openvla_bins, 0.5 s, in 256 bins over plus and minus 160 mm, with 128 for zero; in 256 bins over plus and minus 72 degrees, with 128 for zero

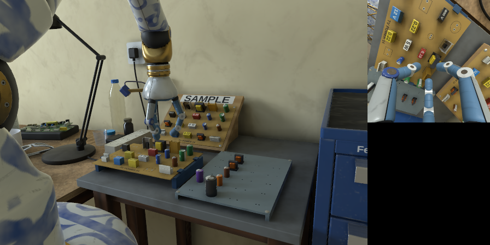R -57 25 742, 4 97 25, 48 -24 84, 37, tips 0 -27 147, 23 13 146, -23 13 146. Base. Camera 277, -5 -97 -24

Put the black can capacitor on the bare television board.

170 147 45 128 128 128 66 128 128 128 128 128 128 128 128 128 128 128 128
